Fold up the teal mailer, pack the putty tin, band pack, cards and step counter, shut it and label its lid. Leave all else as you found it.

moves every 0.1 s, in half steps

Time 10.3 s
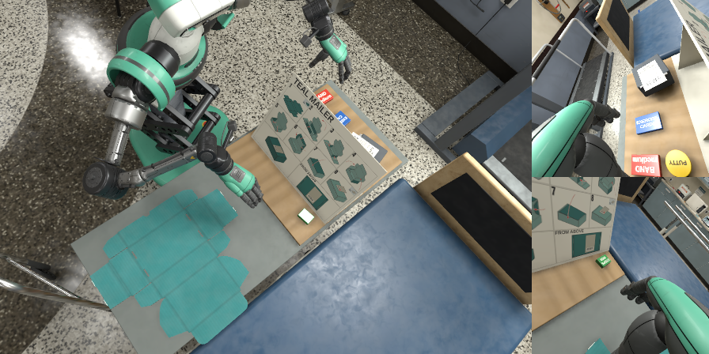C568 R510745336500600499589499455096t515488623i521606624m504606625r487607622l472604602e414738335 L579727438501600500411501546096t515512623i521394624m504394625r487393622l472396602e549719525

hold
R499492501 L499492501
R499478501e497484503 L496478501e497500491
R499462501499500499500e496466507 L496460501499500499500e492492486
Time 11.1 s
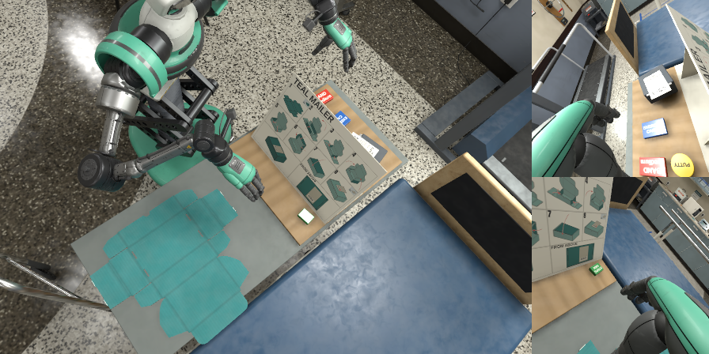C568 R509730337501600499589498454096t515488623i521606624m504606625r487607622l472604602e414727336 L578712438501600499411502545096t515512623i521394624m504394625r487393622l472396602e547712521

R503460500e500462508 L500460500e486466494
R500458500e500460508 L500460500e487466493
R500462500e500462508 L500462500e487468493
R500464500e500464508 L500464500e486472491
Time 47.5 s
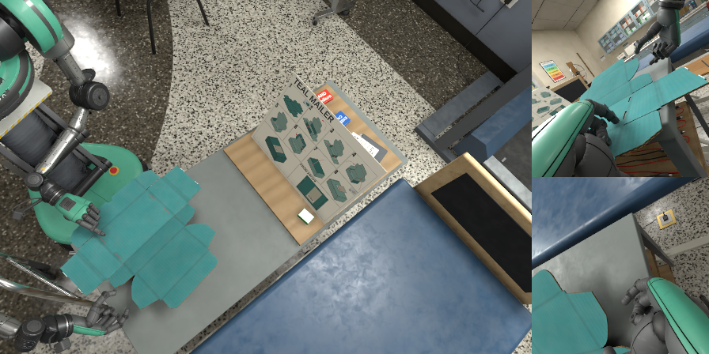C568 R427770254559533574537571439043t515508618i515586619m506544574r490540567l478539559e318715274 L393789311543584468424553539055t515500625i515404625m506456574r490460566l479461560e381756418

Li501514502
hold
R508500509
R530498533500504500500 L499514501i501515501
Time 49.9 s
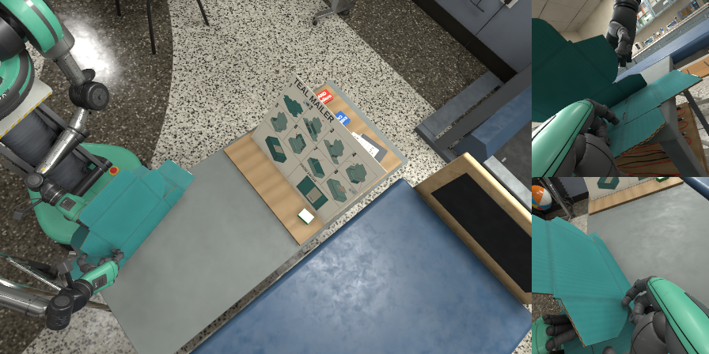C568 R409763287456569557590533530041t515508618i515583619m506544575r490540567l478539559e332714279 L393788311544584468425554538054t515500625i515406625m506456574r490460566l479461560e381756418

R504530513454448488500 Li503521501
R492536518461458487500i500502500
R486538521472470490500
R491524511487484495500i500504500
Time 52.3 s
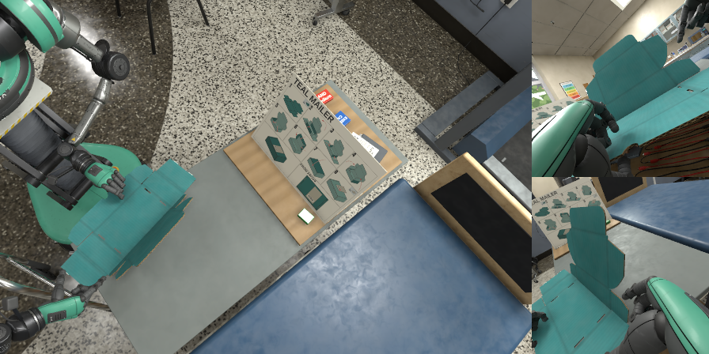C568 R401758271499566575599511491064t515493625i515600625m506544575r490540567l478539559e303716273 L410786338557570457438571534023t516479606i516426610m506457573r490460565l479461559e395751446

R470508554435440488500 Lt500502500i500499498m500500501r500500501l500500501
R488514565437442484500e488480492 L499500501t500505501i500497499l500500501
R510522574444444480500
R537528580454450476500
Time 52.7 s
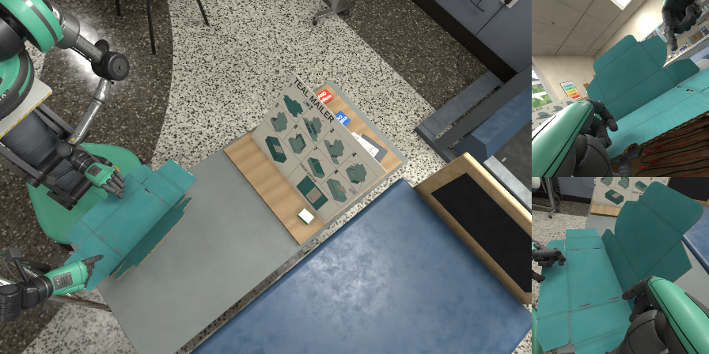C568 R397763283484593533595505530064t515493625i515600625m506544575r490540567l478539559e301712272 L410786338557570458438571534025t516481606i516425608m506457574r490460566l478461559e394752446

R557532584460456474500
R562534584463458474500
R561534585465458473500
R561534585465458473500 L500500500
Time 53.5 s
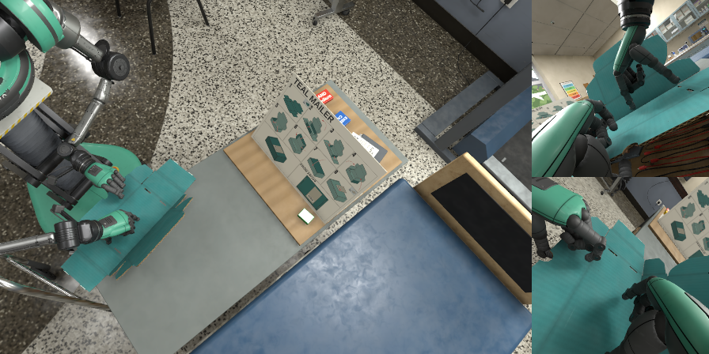C568 R418779308508599488570503571064t515493625i515600625m506544575r490540567l478539559e318722278 L410786338557570458438571534026t516482606i516424608m506457574r490460566l478461559e394752446

R497538500
R497524500
hold
R499522499498502504500
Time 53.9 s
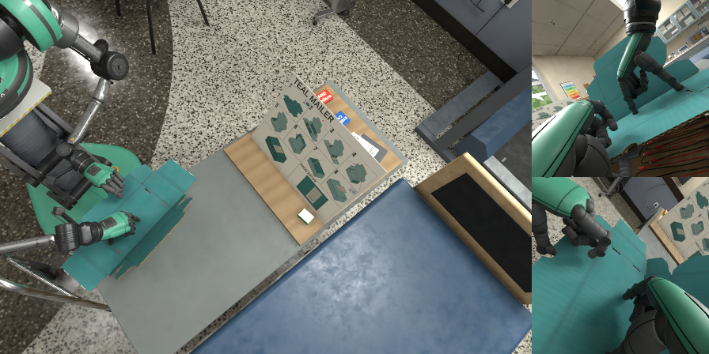C568 R418781308510599489570500571064t514493625i513600625m506544574r490540567l478539559e318724279 L410786338557570458438571534026t516482606i516424608m506457574r490460566l478461559e394752446

Rt501500500i502501500
Ri503501500
Rt502501500
Ri503502500
R497522497t502502500 L504502499
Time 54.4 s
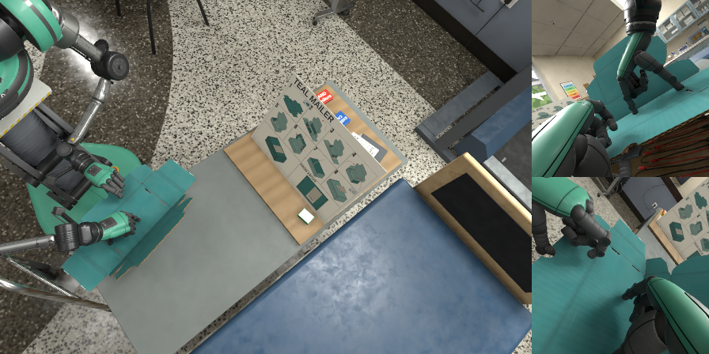C568 R418781308511599490571500571065t514492624i514599625m506544574r490540567l478539559e317724279 L410786338557570458438571534026t516482606i516424608m506457574r490460566l478461559e394752446

Ri503502500
hold
L504500499
Rt502503501
hold
L506498497501492499500e499502487
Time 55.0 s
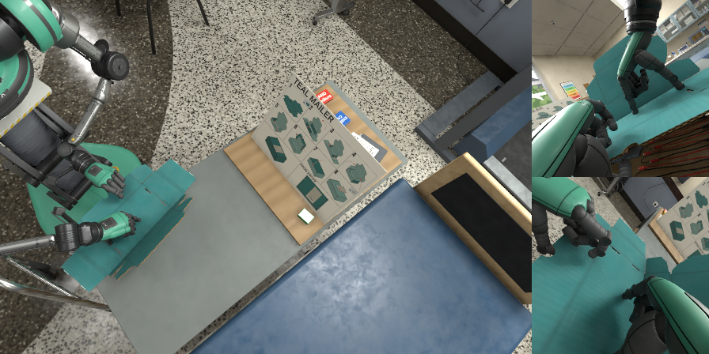C568 R418781308510599489571500571064t515493624i515600625m506544574r490540567l478539559e317724279 L410786338557570458438571534026t516482606i516424608m506457574r490460566l478461559e395752446

R500522500 L510494493501486499500
L509484492500488500500
Rt501503501 L504474496
L506464497
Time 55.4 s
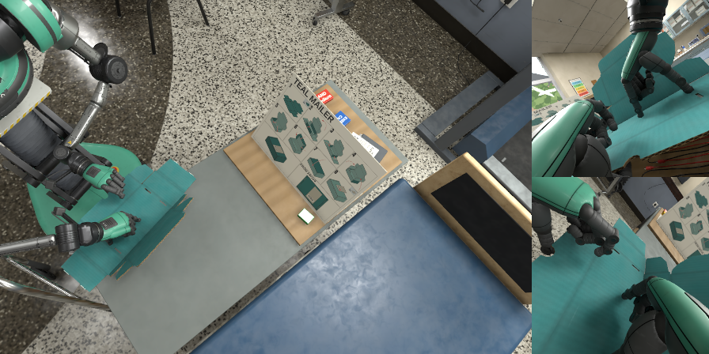C568 R419781308510599489571500571065t516492624i515600626m506544574r490540567l478539559e318724279 L411783337561570462436571530027t516482607i516424608m506457574r490460566l478461559e394752443

Rt501504501i502501499 L507458496
Rt500504501i501503499 L513454491
Rt500507502i500497501r500500499 L519454485
Rt500508502i500494502m500500497r500500497l501501498 L525458480t500498498
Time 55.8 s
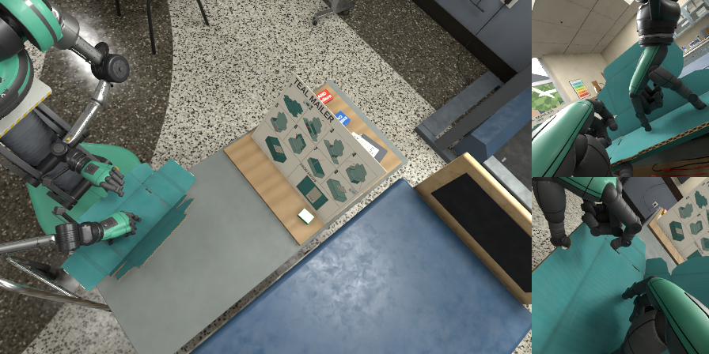C568 R419781308510599489571500571065t515493624i515600625m506544574r490540566l478539559e318723279 L414775336561570462436571530029t516485608i516424608m506457574r490460566l478461559e395752443

Rt500506501i501495501 L530464476499500499500t500497498e519492483
Rt500508501i501493501m500500497r500500497l501500497 L534474472497500497500t501497497e521492478
Rt500512502i502489503m500500497r500500497l500500498 L537484469497500494500t501496497
Rt500515502i502488502m500500497r500500497l500500498 L538494471496500493500
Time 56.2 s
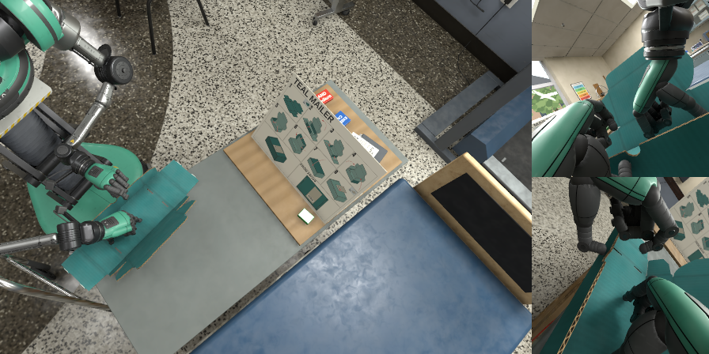C568 R419782309510599489571501570063t515493624i513598626m506544570r490540563l479539556e318724279 L420769331562568461439573529027t516482606i516424608m506457574r490460566l478461559e399750439

Rt500513502i502490502m500500497r500500497l500501498 L538504471496500493500
Ri503490502m500500497r500500497l501501498 L534514475496500493500
Rt501508501i503492502m500500497l501501498 L529520479496498493500
Rt501505501i503494502m500500497r500501498l500501498 L525522483t501501500
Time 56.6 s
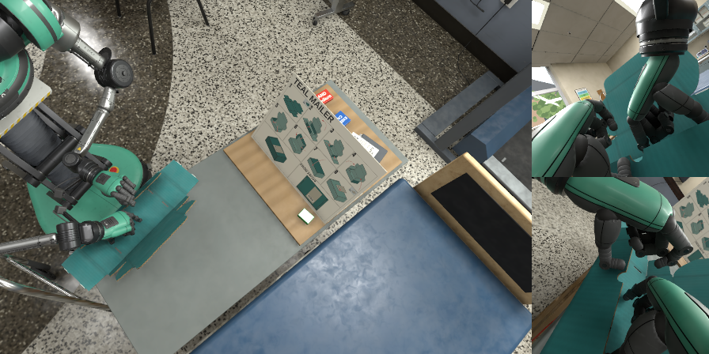C568 R419781309510599488571501570062t514495625i512600625m506544566r490540559l479541554e318724279 L426769326566563459443578526024t516480605i516424608m506457574r490460566l478461559e400750435

Rt501503501i503496501m500500499 L520522487500500497500t501502500
Rt501502501i503497501m500500501r500502500l500500501 L513518494500500497500
Ri503498501m500500503r500501502l500499502 L509512498t501503500
Rt501500500i503498501m500500504r500500503l500499503 L498504504503500503500
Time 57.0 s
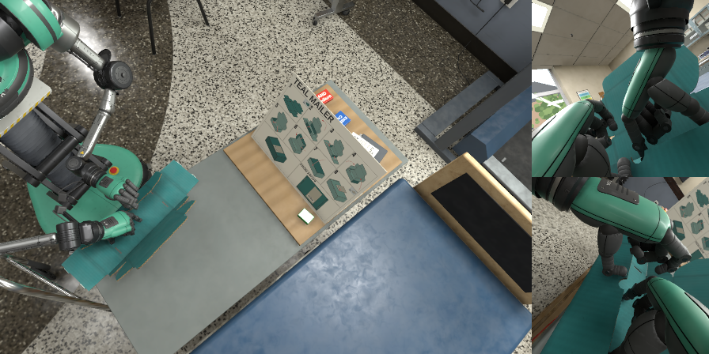C568 R419781308510599488571501570062t514496625i512600625m506544566r490542559l479541554e318724279 L428771324567561459444579526025t516480605i516424608m506457574r490460566l478461559e400750434

Ri503499501m500500504r500499503l500499503 L488492514503500506500t501503501
Rt501502500i503497501 L475490523505500509500t501503501e500498521
Ri502497501 L465492529507500510500t500503501e497500524
Rt500504501i502496501m500500499l501500499 L462502529505500509500t500502500e493504522
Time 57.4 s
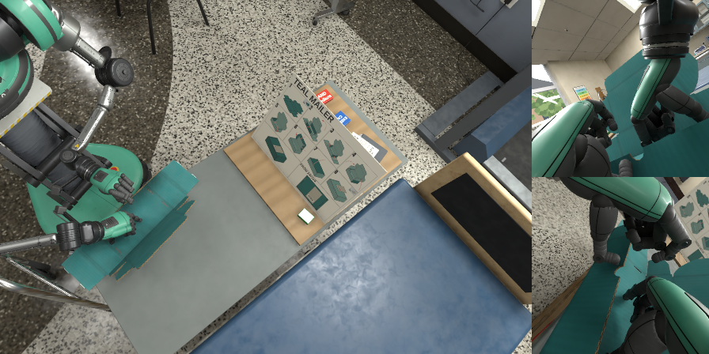C568 R419781308510599488571501570062t515495625i513600625m506544570r490541562l478540556e318724279 L423768329564566460440575528028t517483607i516424608m506457574r490460566l478461559e400750438

Rt500503501i502497501r500501499 L463512531505500509500e489506524
Rt501502501 L473516554504500507500e493498546
Rt501501500i503499501 L483514583t499500500e500486575
Rm500500501r500500501l500500501 L505504598t500499500e511470593
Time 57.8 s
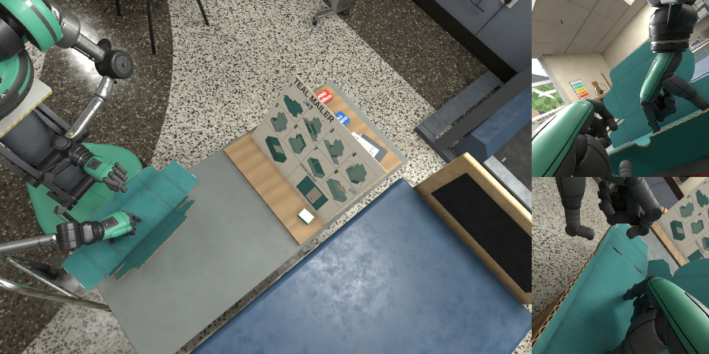C568 R419781308510599489571501570062t514495625i513600625m506544569r490541561l479540555e318724279 L416770341560570462437571530028t517484607i516424608m506457574r490460566l478461559e398749448

Rt500502500i502497501 L529490598501498501500e521456594
Rt501506501i503494502m500499500r499500500 L545482594t500499500e525442593
Rm500500498r499500498l500501498 L549482590e524432589
Rt501505501m500500497r500500497 L535486560
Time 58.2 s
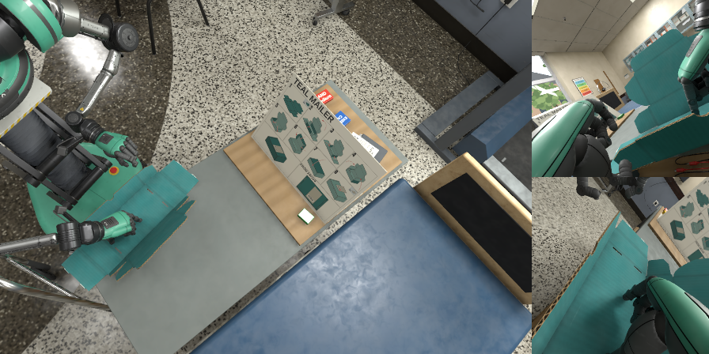C568 R419781308510599488571501570062t514495625i513599625m506543569r490541561l479540556e318724279 L423767362560570462436571530027t516483607i516424608m506457574r490460566l478461559e403737468

Ri502495501
Rm500500498r500501498l500500499
Ri502495501 L502502496
hold
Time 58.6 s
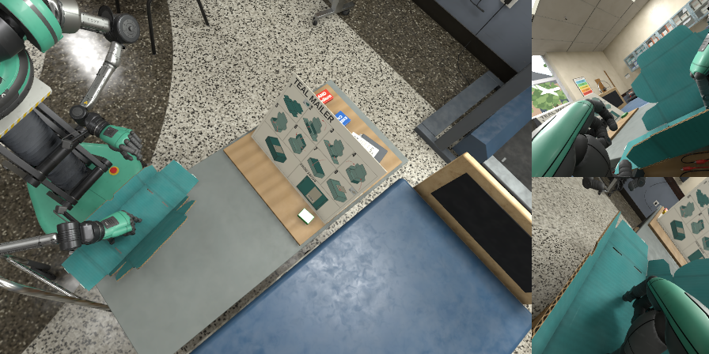C568 R419781309510599488571501570062t514494624i513598626m506544566r490542559l478541554e318724279 L425766364560570462436571530027t516483607i516424608m506457574r490460566l478461559e404735471

hold
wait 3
R494522497 L499510511514510528500t499502501i499497501
R499524499 L496518522530522554500
L493518525536526564500
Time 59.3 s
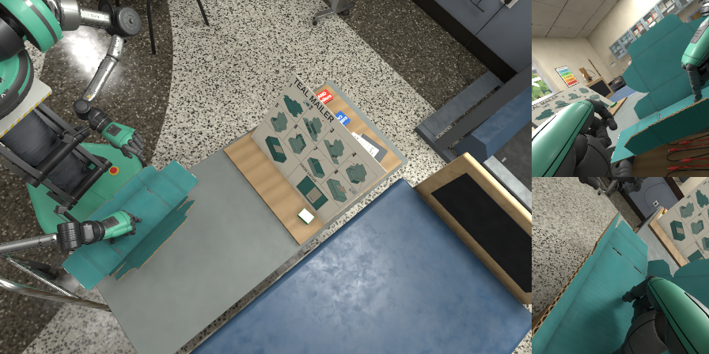C568 R420781309510599489571501571062t514494624i513596626m506544566r490542559l478541554e319724279 L424769367543584467427554542030t516484607i516422608m506457574r490460566l478461560e406728476

L492522521536524564500t500501500i500499500
L490538507531522555500
L489554488523518544500e524492479
Rt501508502i502497501m500501499l501500499 L507542475513510526500
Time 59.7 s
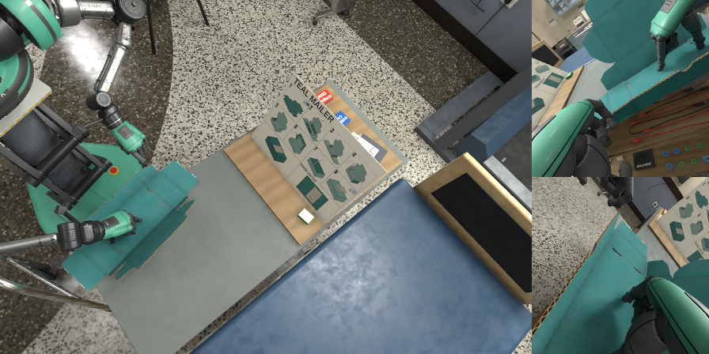C568 R420781309511599489571500571062t514493624i513596626m506544566r490542559l478541554e319724279 L420777369503599484422512562031t516485608i516421609m506457574r490460566l478461560e412720476

Rr500500499 L530516470504504513500
L540500469497504508500
Rt501510502i502495501m500500499l500501499 L541494468494508508500
Rt501512502i502493502r500501499l500501499 L537492466490510509500
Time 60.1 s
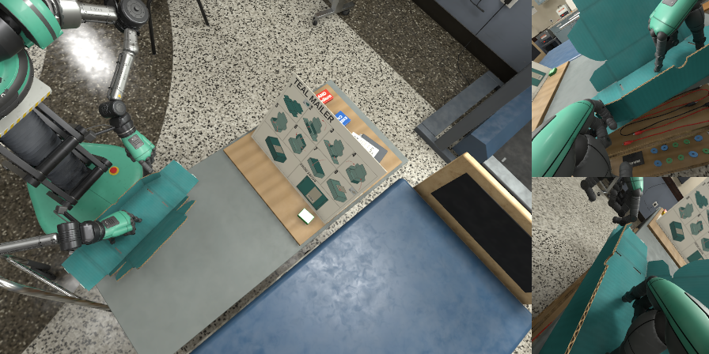C568 R420781309511599489571500571062t515494625i513596626m506545565r490542558l479541553e319724279 L426778363494598483424507565031t516485607i516422608m506457574r490460566l478461560e415721472

Ri502492502m500500498r500501498l500501499 L532490463487514512500
R494524497t501512502 L522490456484516515500
Rt500514501l500500499 L511492450484516515500i500497500
Rt500507501 L494494446486516515500
